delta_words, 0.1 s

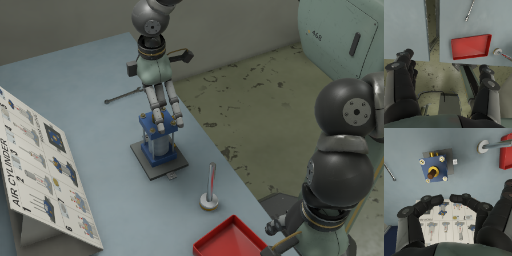R -66 736 793, 0 100 0, 43 0 -90, 10, tips 0 -17 129, 23 103 129, 0 10 130, -23 103 129. L 193 656 337, 0 100 0, -47 0 88, 126, tips 0 76 145, 23 -74 147, 0 -74 147, -23 -74 147. Base. Camera 996, 3 72 69, 100 -4 0

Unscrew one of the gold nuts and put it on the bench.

R left 2 down 21 away 3 close 8t500504498i500497503m500493496r500497503 L right 0 B500500500
